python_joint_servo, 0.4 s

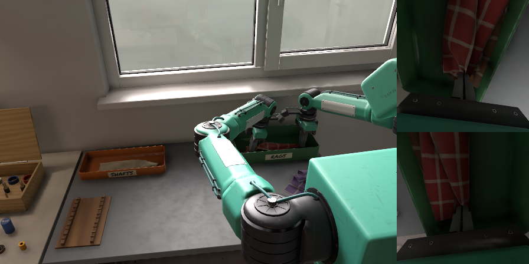R joints 82 15 -92 46 89 -80 -56, 784 -149 33, 0 5 -100, 100 -5 0, 2. L joints 83 9 -93 53 75 -83 -46, 773 73 50, 14 14 -98, -99 6 -13, 2. Torso joints 578. Base. Camera -316 417 829, 85 -10 -52, -14 -99 -4
right.servo_j([1.425, 0.262, -1.600, 0.811, 1.553, -1.399, -0.973])
right.gripper.move(0.002)
left.servo_j([1.448, 0.149, -1.626, 0.928, 1.314, -1.440, -0.804])
left.gripper.move(0.002)
torso.move(0.578)
base.move(0.000, 0.000, 0.000)

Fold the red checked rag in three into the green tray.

right.servo_j([1.481, 0.362, -1.644, 1.046, 1.500, -1.284, -0.827])
right.gripper.move(0.004)
left.servo_j([1.492, 0.175, -1.611, 0.969, 1.306, -1.457, -0.794])
